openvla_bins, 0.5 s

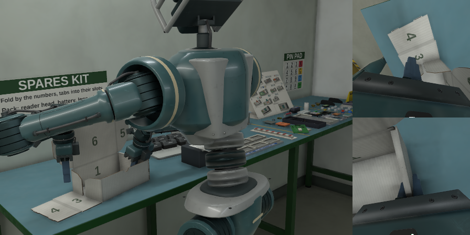R -162 208 1467, -25 87 42, 61 -20 77, 9. L -345 192 1194, 2 97 23, -28 -21 94, 0. Base. Camera 1346, -2 -97 -22

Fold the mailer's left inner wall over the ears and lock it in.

128 128 128 128 128 128 17 104 146 109 128 201 146 0 128 128 128
